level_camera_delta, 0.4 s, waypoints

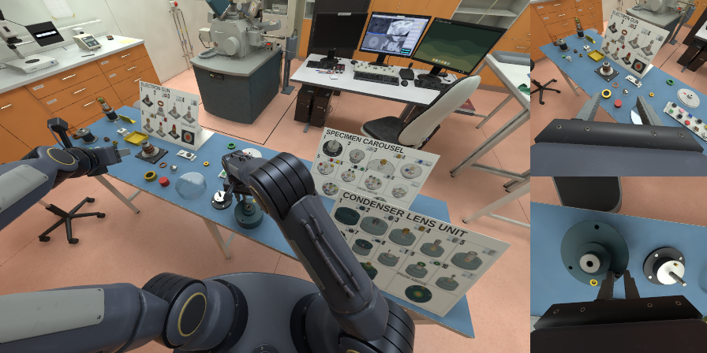R -97 656 416, 0 100 0, -98 0 20, 17. L -473 396 418, -20 58 79, 97 0 24, 66. Base. Camera 727, 0 77 64, 100 0 0

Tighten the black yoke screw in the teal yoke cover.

R500501500500408500500 L500500500500500500500 B500500500
